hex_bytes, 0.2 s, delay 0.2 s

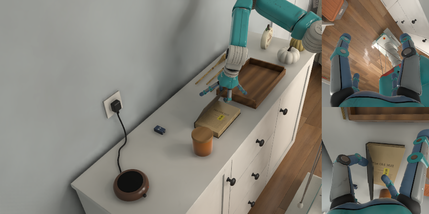R 182 842 1085, -19 97 13, 13 15 -98, 44, tips 0 -29 111, 97 0 108, 0 28 111, -96 0 109. L 472 581 671, 0 100 0, -78 0 63, 126, tips 0 73 123, 73 0 123, 0 -73 123, -73 0 123. Camera 934, -6 63 78, 100 9 0

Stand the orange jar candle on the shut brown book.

85788B867924802782A68800800800800800800800800800800800800800800800800800800000800800800800800800800800800800800800
